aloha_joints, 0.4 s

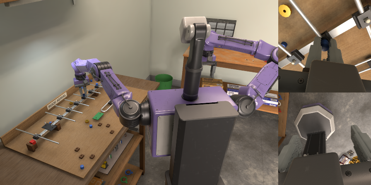R joints 151 51 60 117 -12 -115 95, 381 -188 300, 0 0 -100, 0 -100 0, 94. L joints 116 23 -17 44 31 -82 9, 604 529 92, 1 0 -100, 27 -96 1, 16. Torso joints 644. Base. Camera -676 287 859, 85 -9 -52, -11 -99 -1
[2.021, 0.404, -0.304, 0.765, 0.534, -1.438, 0.150, 0.17, 2.632, 0.896, 1.054, 2.043, -0.204, -2.002, 1.660, 1.00, 0.644, 0.000, 0.000, 0.000]

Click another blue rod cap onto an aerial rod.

[2.028, 0.402, -0.306, 0.767, 0.533, -1.444, 0.153, 0.00, 2.632, 0.899, 1.054, 2.046, -0.206, -2.001, 1.660, 1.00, 0.645, 0.000, 0.000, 0.000]
